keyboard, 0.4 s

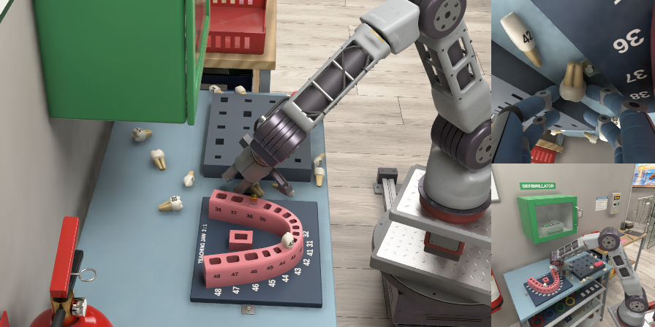R 26 1066 1371, -24 80 55, -71 24 -66, 30, tips 19 -22 147, 18 23 147, -18 22 146, -18 -26 147. Base. Camera 1100, 2 60 80, 100 -3 0

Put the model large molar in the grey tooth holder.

> r1 x16 thumb 0 3 -2 index 0 -3 -1 middle 0 -4 -1 ring 0 0 -1
